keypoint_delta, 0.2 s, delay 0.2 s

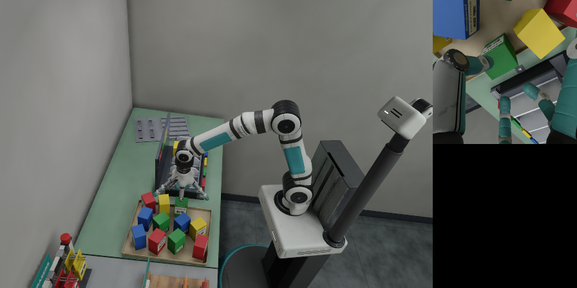R -13 1086 908, 0 100 1, -2 -1 100, 58, tips 0 -37 147, 112 -37 129, 22 30 146, -22 30 146, -113 -37 129. Base. Camera 1228, 9 65 75, 99 -13 0

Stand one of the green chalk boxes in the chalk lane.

R505510489496499504505500495t500500500i500500500m500500500r500500500l501501500 B500500500
